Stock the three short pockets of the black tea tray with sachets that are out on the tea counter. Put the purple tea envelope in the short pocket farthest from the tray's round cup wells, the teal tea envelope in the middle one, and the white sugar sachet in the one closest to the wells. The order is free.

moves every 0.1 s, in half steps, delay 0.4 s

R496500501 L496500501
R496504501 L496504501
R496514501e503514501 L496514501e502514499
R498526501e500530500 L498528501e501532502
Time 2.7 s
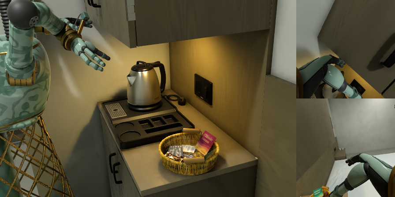C522 R465555466581558494496496400081t513490603i518589604m503590605e422515443 L438539539594521473473500404081t513510603i518411604m503411605e377505572

R499538503e500540500 L498540501e503542501
R497548503e505542503 L496550501e505542496
R496552501e506542504 L497552503e504540494
R498544501e503542501 L499544503e502540499
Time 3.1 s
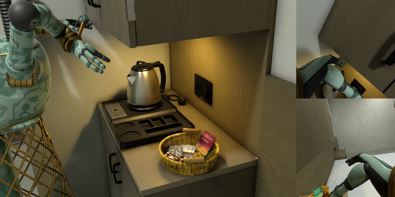C522 R465557466581558494496496400081t513490603i518589604m503590605e423516443 L438541539594521473473500404081t513510603i518411604m503411605e377506572

R496538501e500540500 L496538501e501540502
R496538501e500540500 L496538501e503540501
R496540501e503540501 L496542501e504540499
R498538501e502542499 L496540501e502540499
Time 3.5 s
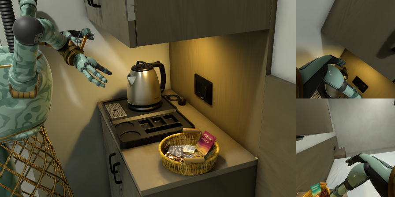C522 R466568466581558494496496400081t513490603i518589604m503590605e423526443 L438552539594521473473500404081t513510603i518411604m503411605e378515571

R498538501e502540499 L498538501e500540500
R496538501e500540500 L498538501e501540502
R496538501e501540502 L496540501e503542501
R499534503e500540500 L496536501e499540504
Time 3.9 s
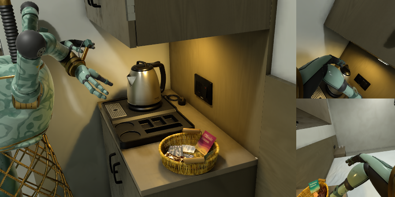C522 R465577466581558494496496400081t513490603i518589604m503590605e423535443 L438561539594521473473500404081t513510603i518411604m503411605e378524571

R499526503e497538497 L496526501e496540508
R496512501e497522497 L497512503e498524507
hold
L498500501
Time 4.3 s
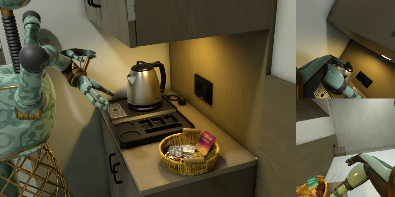C522 R465584466581558494496496400081t513490603i518589604m503590605e423544443 L438568539594521473473500404081t513510603i518411604m503411605e378533571

hold
hold
R507502502498496501500
R518502502494492500500
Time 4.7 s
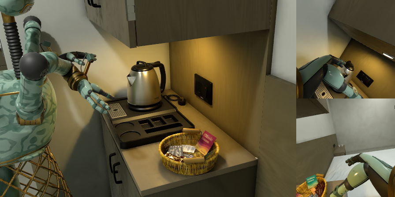C522 R465588466581558494496496400081t513490603i518589604m503590605e422549443 L438572540594521473473500404081t513510603i518411604m503411605e377538572

R532502502488488502500
R545502502486482503500
R558504504482476504500
R567504505480472505500
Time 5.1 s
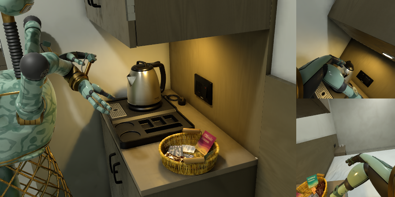C522 R467588466581558495498495400081t513490603i518589604m503590605e423549442 L438572539594521473473500404081t513510603i518411604m503411605e377538572

R569504504478470503500
R569504504478470503500
R566504507478470503500
R562506509478470503500 L496500501
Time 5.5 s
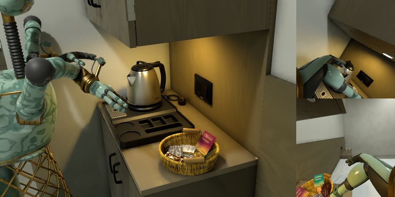C522 R479589466580560500513483402081t513490603i518589604m503590605e426552441 L438572539594521473473500404081t513510603i518411604m503411605e377538572

R557508512478470503500e521530487
R553510514478470503500e521532489
R551510512478472503500e515520495
R547510514478472503500
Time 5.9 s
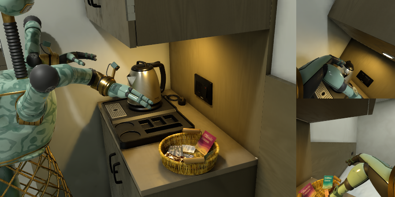C522 R494590467577564507535468412081t513490603i518589604m503590605e429556438 L438572539594521473473500404081t513510603i518411604m503411605e377538572

R546512516480470503500
R547512516480470505500
R547512516479470505500
R546514516478470503500
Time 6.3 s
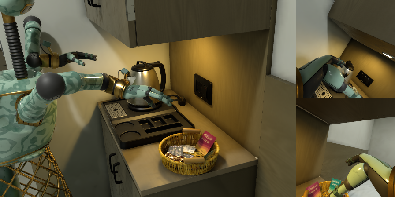C522 R506593470572568512554456428081t513490603i518589604m503590605e433561436 L438572539594521473473500404081t513510603i518411604m503411605e377538572

R543516515478470503500
R541516514479472505500
R536518513480472505500
R534520512480470505500
